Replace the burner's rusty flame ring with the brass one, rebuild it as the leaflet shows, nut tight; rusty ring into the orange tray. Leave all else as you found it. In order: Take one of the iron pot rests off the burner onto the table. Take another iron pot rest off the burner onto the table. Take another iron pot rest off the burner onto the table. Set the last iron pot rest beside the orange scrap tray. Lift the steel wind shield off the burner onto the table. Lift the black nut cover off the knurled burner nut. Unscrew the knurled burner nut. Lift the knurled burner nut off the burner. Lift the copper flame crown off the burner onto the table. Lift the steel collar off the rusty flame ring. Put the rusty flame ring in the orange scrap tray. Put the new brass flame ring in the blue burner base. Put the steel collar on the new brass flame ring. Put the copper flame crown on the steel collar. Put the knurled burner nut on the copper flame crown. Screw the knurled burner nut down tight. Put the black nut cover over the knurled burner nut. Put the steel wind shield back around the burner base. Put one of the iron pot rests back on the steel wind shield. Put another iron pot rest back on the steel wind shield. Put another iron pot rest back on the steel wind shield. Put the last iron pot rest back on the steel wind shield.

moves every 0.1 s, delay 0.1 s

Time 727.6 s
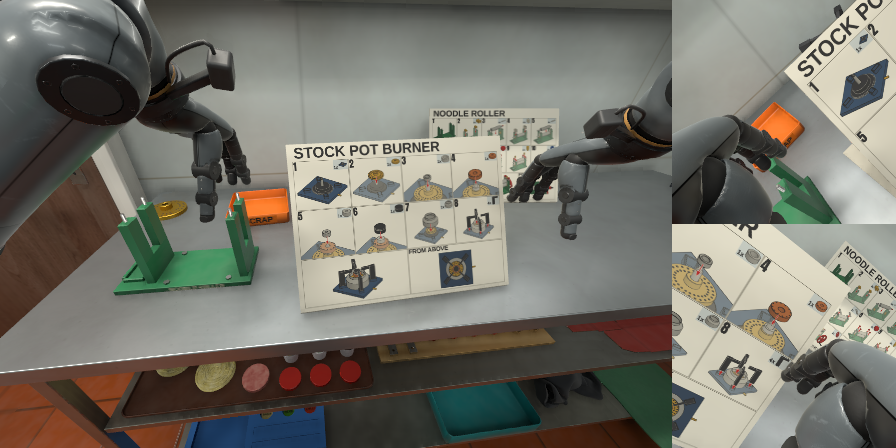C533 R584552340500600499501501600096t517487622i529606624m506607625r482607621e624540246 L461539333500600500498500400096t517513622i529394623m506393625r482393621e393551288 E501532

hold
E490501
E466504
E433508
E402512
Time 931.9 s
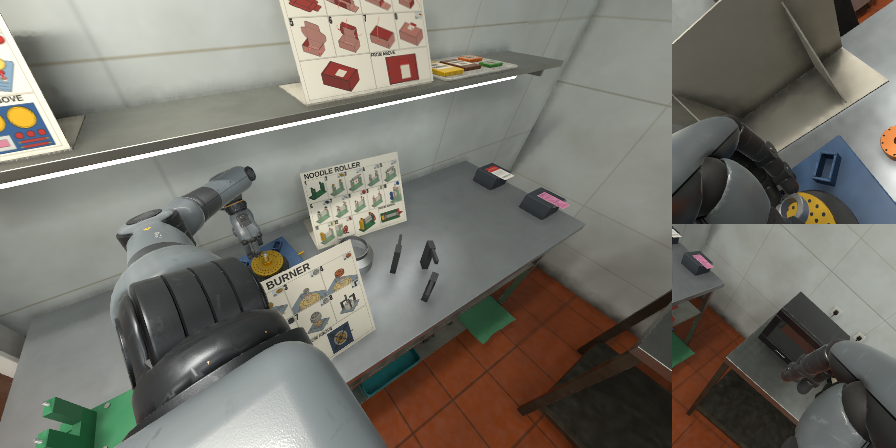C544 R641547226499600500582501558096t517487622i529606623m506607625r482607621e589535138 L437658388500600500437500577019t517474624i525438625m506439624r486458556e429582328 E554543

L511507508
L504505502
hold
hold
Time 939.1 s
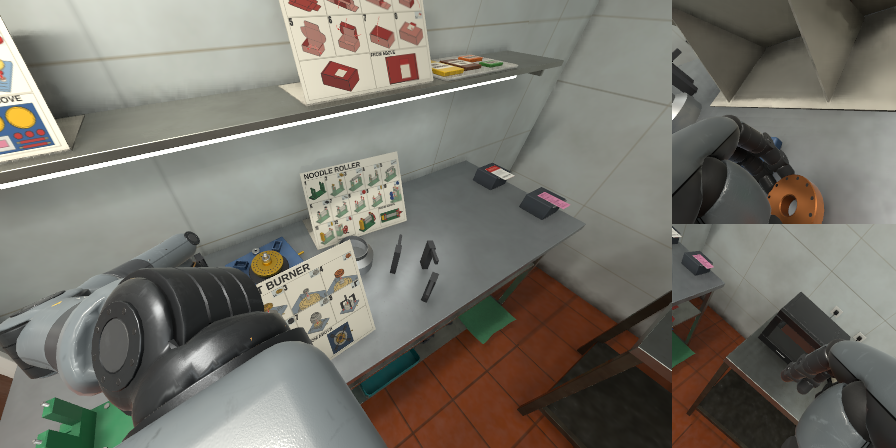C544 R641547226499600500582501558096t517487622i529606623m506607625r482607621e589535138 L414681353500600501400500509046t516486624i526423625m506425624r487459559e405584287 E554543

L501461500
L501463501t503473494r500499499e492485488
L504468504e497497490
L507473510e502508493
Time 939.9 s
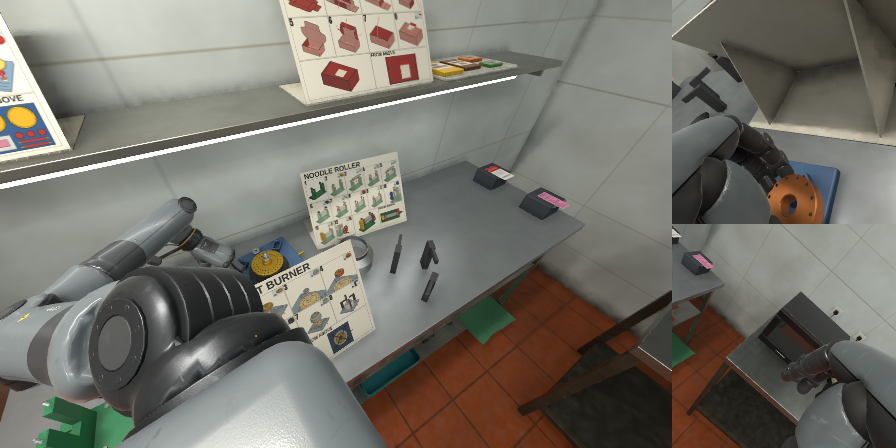C544 R641547226499600500582501558096t517487622i529606623m506607625r482607621e589535139 L423659366500600500400500509045t516485623i526423625m506425624r487458557e405584288 E554543

L530499541
L530499541
L529499539
L526500535
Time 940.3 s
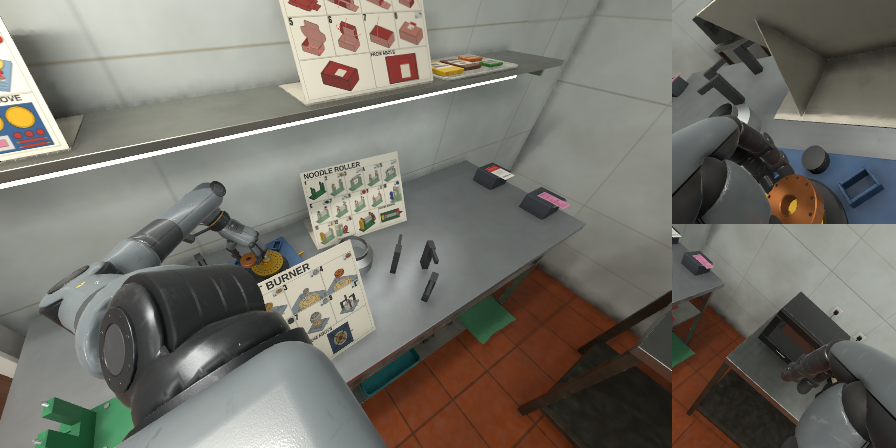C544 R641547226499600500582501558096t517487622i529606623m506607625r482607621e589535138 L436659383500600500400500509045t516485623i526423625m506425624r487458557e412587304 E554543

L518503524
L510505513
L504504505
hold
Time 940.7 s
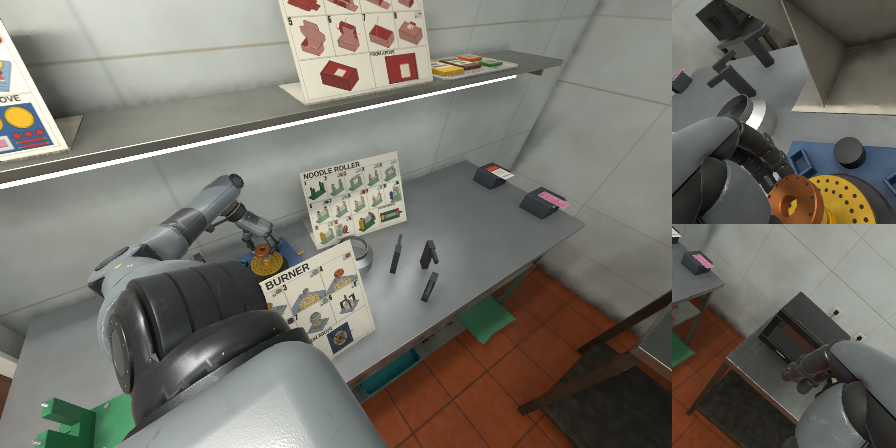C544 R641547226499600500582501558096t517487622i529606623m506607625r482607621e589535138 L442660391500600500400500509045t516485623i526423625m506425624r487458557e418589312 E554543

Lt504473495m500513496r500499499
hold
L500500500
L501505500500499500500
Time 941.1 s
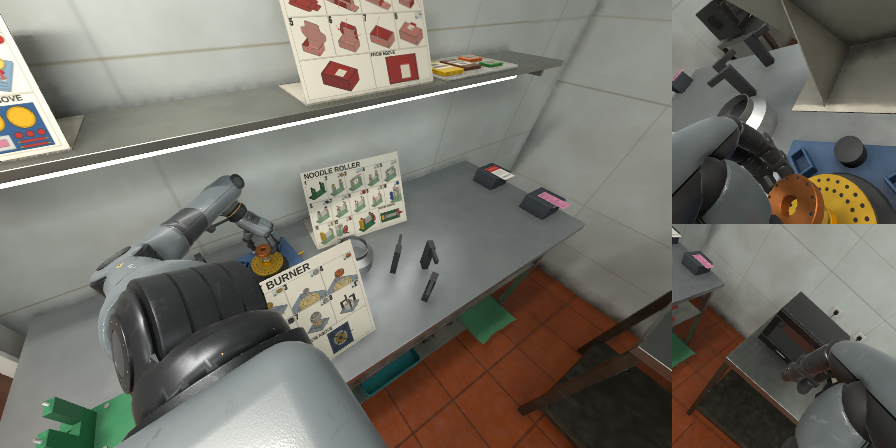C544 R641547226499600500582501558096t517487622i529606623m506607625r482607621e589535138 L442660391500600500400500509045t517486624i526423625m506425624r486457556e418589312 E554543

L501510500
L500512500
L500512500
L501510500
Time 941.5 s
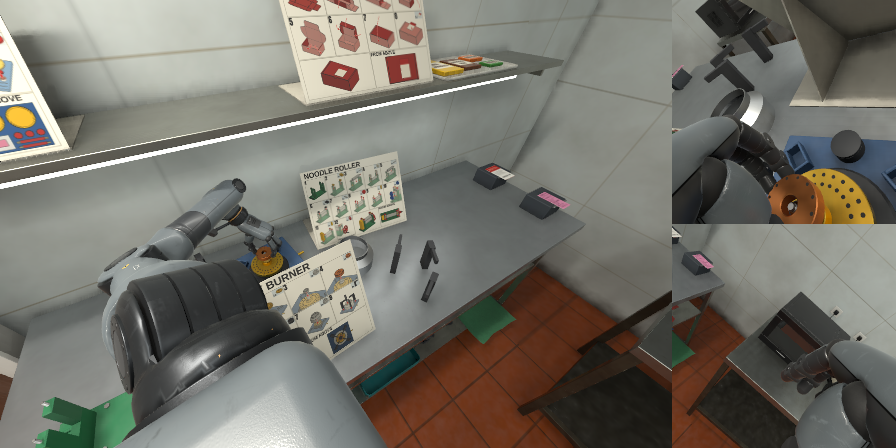C544 R641547226499600500582501558096t517487622i529606623m506607625r482607621e589535138 L442665391500600500400500508045t517486624i526423625m506425624r486457556e420591313 E554543

L500508499
hold
L499501499
hold
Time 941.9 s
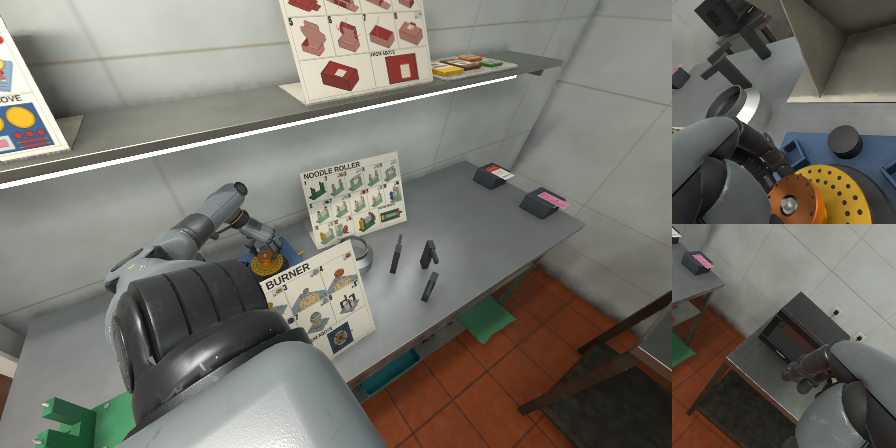C544 R641547226499600500582501558096t517487622i529606623m506607625r482607621e589535138 L442667391500600501400500508045t517486624i526423625m506425624r486457556e421592313 E554543

hold
Lt502479496i499511498m500509497
Lt501493499i500504499m500503499
L500500500t500501500i500499500m500499500
L500498500t500501500i500499500m500499500
L500490499t500502500i500498500m500498500
L500481500t500502500i500498500m500498500
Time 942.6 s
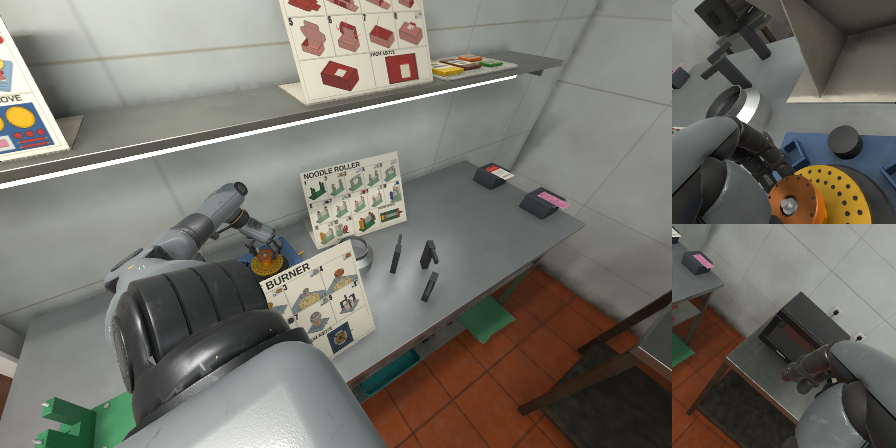C544 R641547226499600500582501558096t517487622i529606623m506607625r482607621e589535138 L442666391500600500400500508050t517488624i526421625m506423624r486457556e420591312 E554543

L499475501500499500500t500505500i501495500m500494500r500501502e490488496
L498476502500496500500t500505500i501494500m500492500r500501505e490488496
L495487505500490500500
L492498509500485500500t500501500r500501505
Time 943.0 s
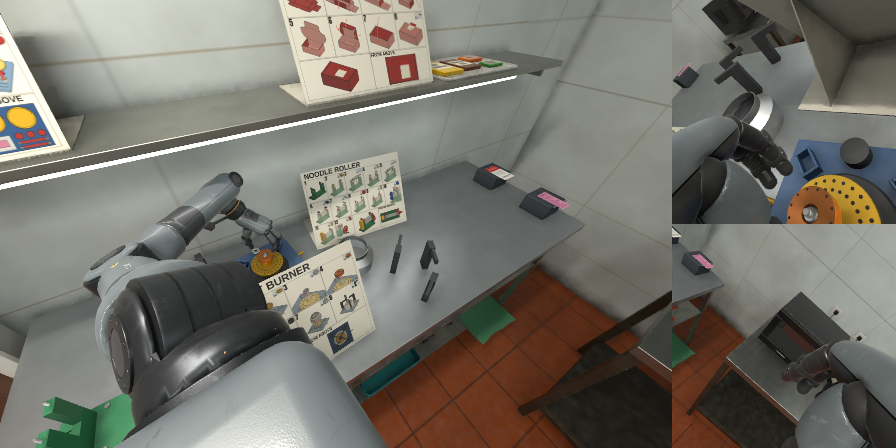C544 R641547226499600500582501558096t517487622i529606623m506607625r482607621e589535139 L441657392500600501400500500061t517493624i527415625m506416624r487458560e416588311 E554543

L491505511500483500500m500498501r500501505
L491507511500482500500r500501505
L491508510501482499500r500501504
L490508510501483500500
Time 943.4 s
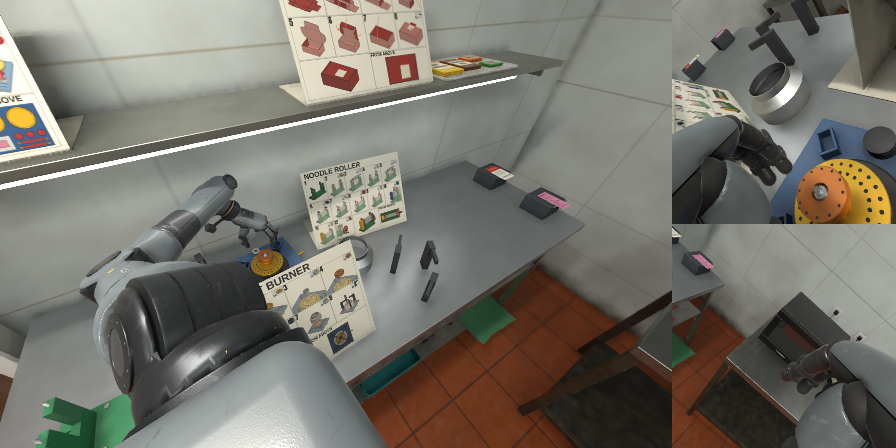C544 R641547226499600500582501558096t517487622i529606623m506607625r482607621e589535138 L437660397500600500404500474062t517493624i527414625m506414625r487459566e416589308 E554543

L490507510500482500500
L491507510500482500500
L491508511501482500500
L491508511501482500500
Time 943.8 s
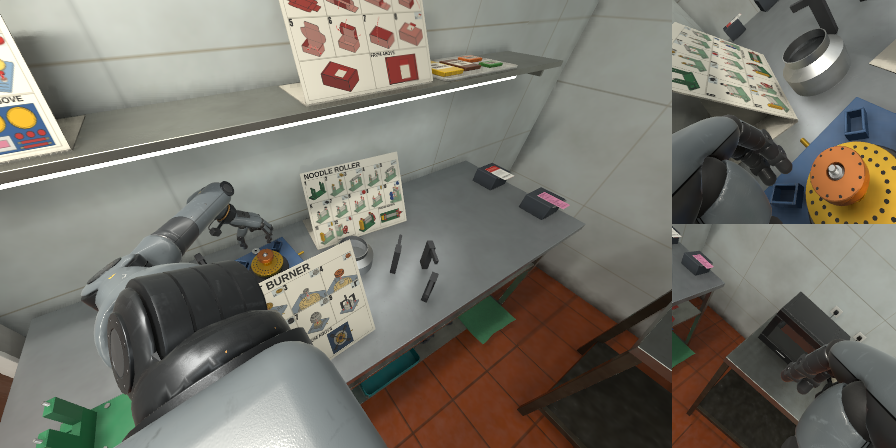C544 R641547226499600500582501558096t517487622i529606623m506607625r482607621e589535138 L432664402500600500416500445062t517493624i527414625m506414625r487460567e416591307 E554543

L491507510501483500500
L491507510501483501500e498500498
L491507511501482501500
L491508511501483500500
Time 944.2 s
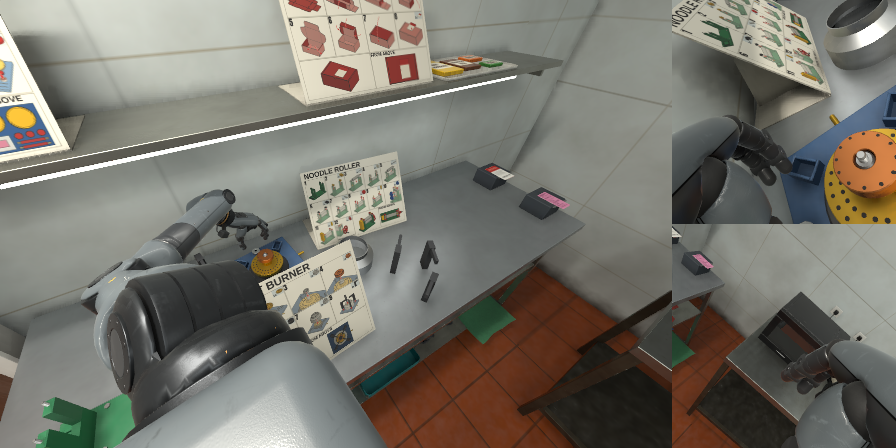C544 R641547226499600500582501558096t517487622i529606623m506607625r482607621e589535138 L428667407500600500434500425062t517493624i527414625m506414625r487460567e416592306 E554543

L492513508500485500500
L493517507500487500500
L496519504
L499517502501498500500
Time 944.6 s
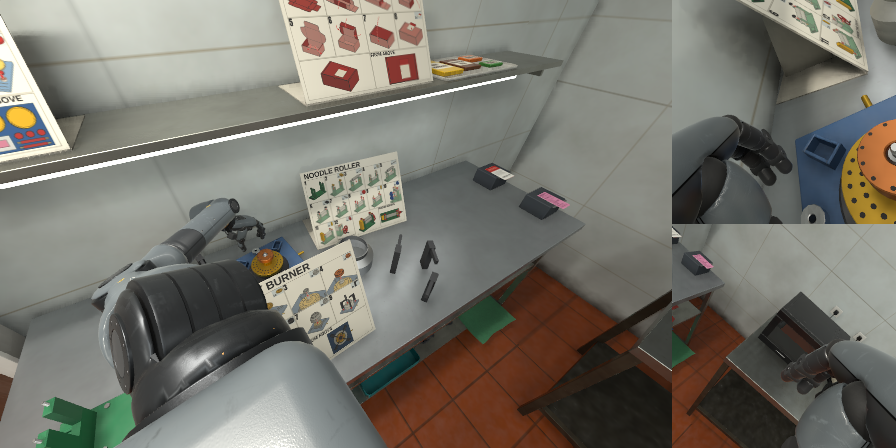C544 R641547226499600500582501558096t517487622i529606623m506607625r482607621e589535138 L426674410501600500446500416062t517493624i527414625m506414625r487460567e419595308 E554543

L500510500
L500503499500500501500
hold
hold
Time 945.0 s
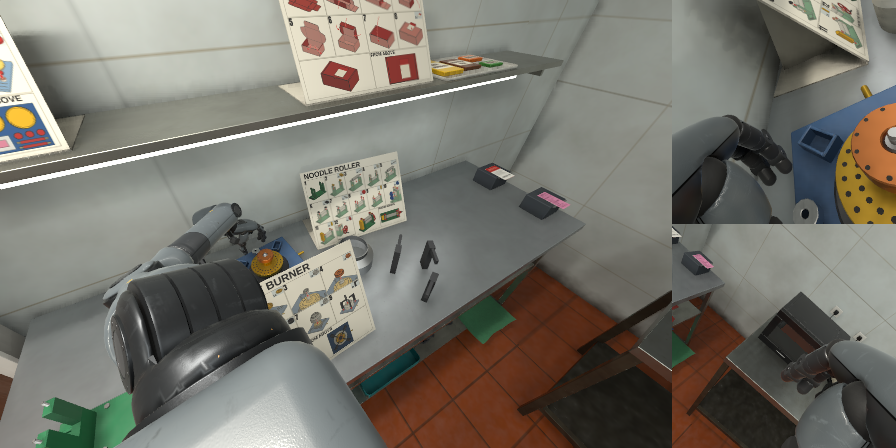C544 R641547226499600500582501558096t517487622i529606623m506607625r482607621e589535138 L426676410500600500446500416062t517493624i527414625m506414625r487460567e421596308 E554543

hold
Le495491503
Le490482507
L500500500e490479508
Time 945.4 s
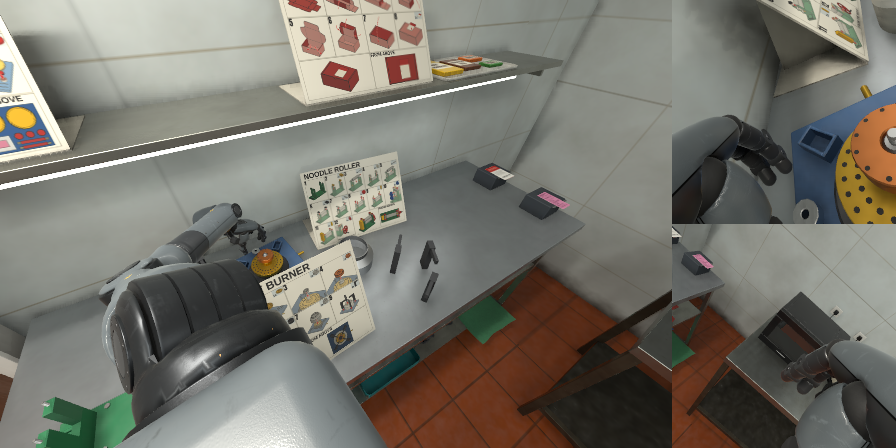C544 R641547226499600500582501558096t517487622i529606623m506607625r482607621e589535138 L426676410500600500446500416062t517493624i527414625m506414625r487460567e418592309 E554543

Le492480509
Le495485508
hold
hold
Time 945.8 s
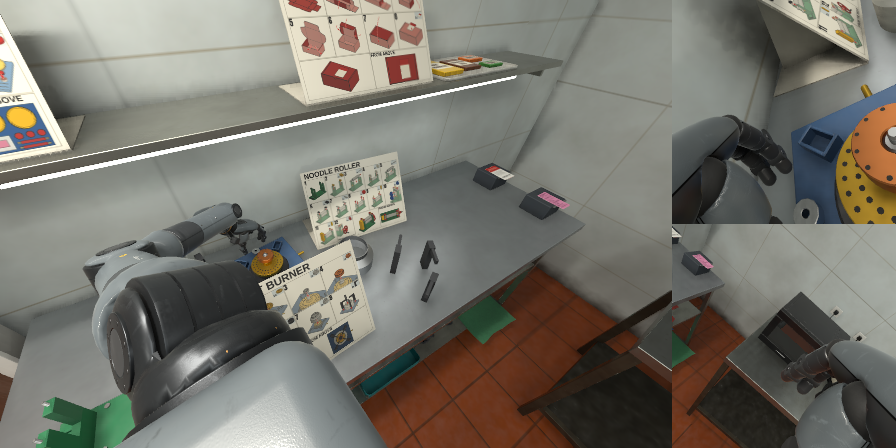C544 R641547226499600500582501558096t517487622i529606623m506607625r482607621e589535138 L426676410500600500446500416062t517493624i527414625m506414625r487460567e416586312 E554543

L500500500t500499500i500501500m500501500
L500504500t500495500i500505500m500505500
L500510500500501499500
L501515500t500495500i500505500m500505500
